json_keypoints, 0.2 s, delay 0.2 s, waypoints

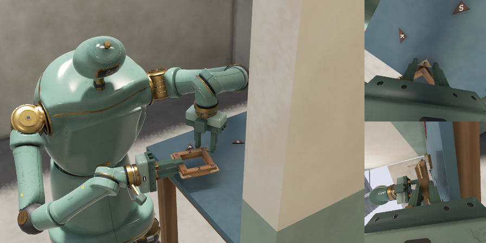R 637 68 869, 22 97 -1, -1 0 -100, 19. L 608 178 879, -1 -1 -100, 85 53 -1, 39. Camera 1627 -477 1759, -73 41 -55, 51 86 -3
{"right": {"points": [610.4, -49.1, 870.1, 637.3, 67.9, 889.0, 637.0, 67.8, 849.9]}, "left": {"points": [609.4, 179.6, 998.8, 632.8, 194.0, 878.3, 583.2, 162.8, 879.2]}}

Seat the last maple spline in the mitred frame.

{"right": {"points": [610.9, -48.9, 870.6, 637.5, 68.1, 885.1, 637.3, 68.1, 855.6]}, "left": {"points": [610.5, 177.1, 998.7, 628.4, 188.4, 878.2, 588.0, 163.0, 879.2]}}
